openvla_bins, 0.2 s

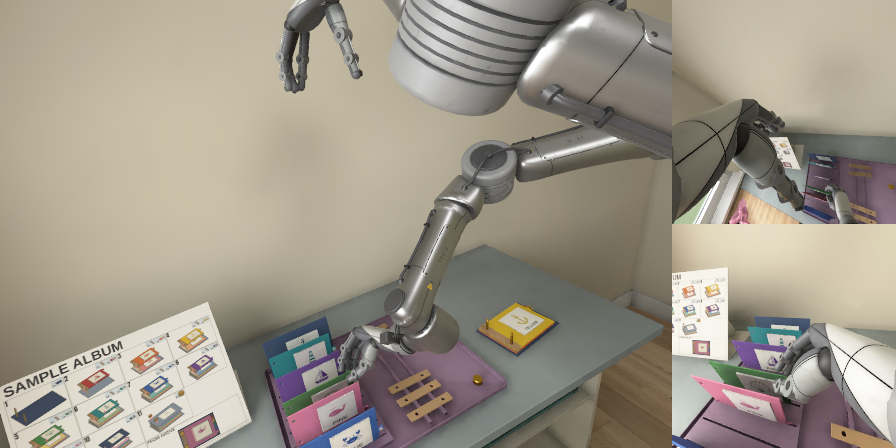R 28 326 724, -47 87 15, -40 -36 84, 12, tips 16 38 134, 25 66 135, 6 65 135, -11 67 132. L -17 -252 563, 18 91 38, 86 4 -51, 104, tips 9 10 133, 25 -112 135, 6 -113 135, -11 -113 131. Base. Camera 690, -18 -91 -38

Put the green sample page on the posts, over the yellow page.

129 131 130 128 128 128 34 128 128 128 128 128 128 128 128 128 128 128 128 128 128 128 128 128 128 255 128 128 128 128 128 128 128 128 128 128 128 128 128 128 128
